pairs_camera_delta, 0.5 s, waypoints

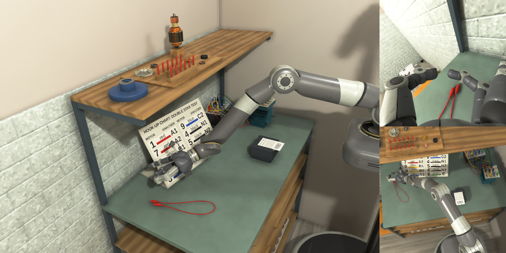R -148 218 1205, -86 50 -14, -20 -6 98, 20, tips 0 -23 157, 30 125 157, 0 21 160, -30 125 157. Base. Camera 910, -6 -87 -49

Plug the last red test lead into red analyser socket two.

position x=+40 y=-12 z=+17 rotation rx=-0.3 ry=-2.6 rz=-1.5 grip=-1 thumb thumb_x=+0 thumb_y=+0 thumb_z=+0 index index_x=+0 index_y=+0 index_z=+0 middle middle_x=+0 middle_y=+0 middle_z=+0 ring ring_x=+0 ring_y=+1 ring_z=-1 | base forward=+0 left=+0 turn_left=+0.0
